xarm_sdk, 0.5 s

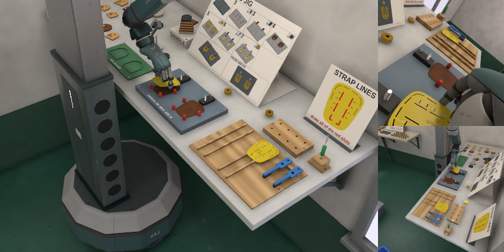R 108 -215 878, 10 -1 -99, -1 -100 1, 46, tips 15 4 124, 15 87 125, 6 44 72. Base. Camera -584 -1285 1823, 44 59 -67, 81 -59 2
arm.set_servo_cartesian([107.8, -215.0, 878.5, 179.2, -6.0, -0.5])
arm.set_gripper_position(406)
arm.move_thumb(15.2, 4.2, 124.4)
arm.move_index(15.1, 86.6, 125.4)
arm.move_middle(6.3, 43.6, 71.8)
base.move(0.0, 0.0, 0.0)

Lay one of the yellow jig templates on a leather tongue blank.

arm.set_servo_cartesian([108.6, -215.5, 861.4, 179.2, -6.0, -0.5])
arm.set_gripper_position(381)
arm.move_thumb(15.3, 6.6, 124.8)
arm.move_index(15.1, 85.1, 125.4)
arm.move_middle(6.3, 43.6, 72.5)
base.move(0.1, 0.0, 0.0)
